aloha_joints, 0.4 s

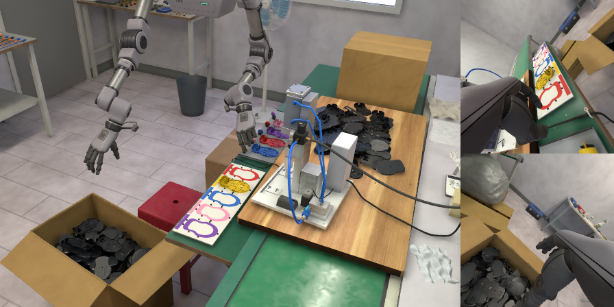R joints 42 -10 24 147 34 -150, 641 -77 51, -1 -11 -99, 100 -9 0, 96, tips 15 -12 123, 26 105 124, 5 106 125, -16 106 122, -40 102 103. L joints -28 5 102 -36 -42 31, 315 380 86, 1 37 -93, -97 -22 -9, 19, tips 15 -23 124, 22 -70 126, 5 -43 74, -11 -40 66, -27 -37 59. Torso joints 580. Base. Camera 1657 929 963, -77 -36 -53, -44 90 2
[-0.484, 0.094, 1.782, -0.633, -0.733, 0.544, 0.19, 0.015, -0.023, 0.124, 0.022, -0.070, 0.126, 0.005, -0.043, 0.074, -0.011, -0.040, 0.066, -0.027, -0.037, 0.059, 0.736, -0.169, 0.415, 2.567, 0.590, -2.622, 1.00, 0.015, -0.012, 0.123, 0.026, 0.105, 0.124, 0.005, 0.106, 0.125, -0.016, 0.106, 0.122, -0.040, 0.102, 0.103, 0.580, 0.000, 0.000, 0.000]

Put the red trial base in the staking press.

[-0.772, 0.158, 1.882, -0.762, -0.625, 0.794, 0.19, 0.015, -0.023, 0.124, 0.023, -0.070, 0.126, 0.005, -0.043, 0.074, -0.011, -0.040, 0.065, -0.027, -0.037, 0.059, 0.735, -0.170, 0.415, 2.564, 0.589, -2.620, 1.00, 0.015, -0.012, 0.123, 0.026, 0.105, 0.124, 0.005, 0.106, 0.125, -0.016, 0.106, 0.122, -0.040, 0.102, 0.103, 0.580, 0.000, 0.000, 0.000]
